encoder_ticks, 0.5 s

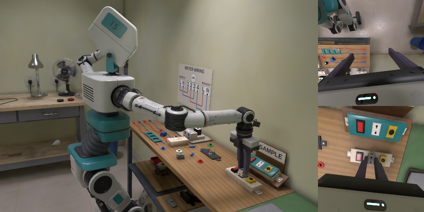R joints 60 84 -58 70 -92 83 -7, 420 -648 64, 14 -2 -99, -15 -99 -1, 24. L joints 167 73 -130 113 123 -115 40, 302 375 314, 0 0 -100, 0 100 0, 128. Torso joints 310. Base. Camera -460 -1250 605, 54 80 -26, 83 -55 3
2729,3000,1388,2839,996,2990,1973,24,3954,2875,574,3330,3446,738,2501,128,310,0,0,2048

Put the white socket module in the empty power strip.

2710,2999,1379,2838,1003,2964,1972,0,3954,2876,574,3330,3446,738,2501,128,310,0,0,2048
